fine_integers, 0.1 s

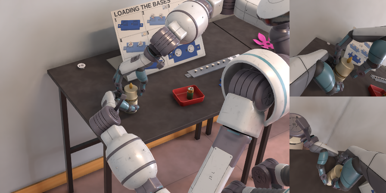R 555 330 96, -1 0 -100, 75 67 -1, 46, tips 22 25 154, 30 91 154, 6 92 155. L 557 332 36, 0 -87 -49, -100 0 1, 47, tips 21 -26 153, 29 -92 155, 6 -94 154. Camera -585 1274 1214, 59 -53 -61, -64 -76 4
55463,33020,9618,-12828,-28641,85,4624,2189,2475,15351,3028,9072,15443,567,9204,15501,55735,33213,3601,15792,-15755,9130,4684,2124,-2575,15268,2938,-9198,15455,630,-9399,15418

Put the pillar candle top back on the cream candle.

55442,33118,9313,-18989,-25065,128,3112,2287,3243,15247,2992,8511,15347,559,8613,15371,55775,33365,3576,15814,-15727,9122,3189,2405,-5376,14572,2911,-7504,15081,686,-8572,15215
